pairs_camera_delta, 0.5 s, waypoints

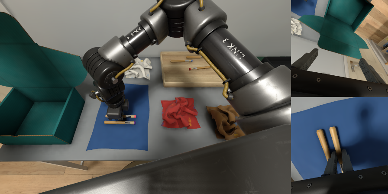R -112 84 546, 0 57 82, 2 -82 57, 14. L -380 -192 192, -22 22 95, -96 14 -26, 110. Base. Head -14 55. Camera 513, 0 -57 -82

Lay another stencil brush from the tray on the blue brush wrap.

R: position x=+0 y=+0 z=+0 rotation rx=-0.1 ry=+0.6 rz=+0.4 grip=+15 | L: position x=+0 y=+0 z=+0 rotation rx=-0.3 ry=+0.3 rz=-0.2 | base forward=+0 left=+0 turn_left=+0.0
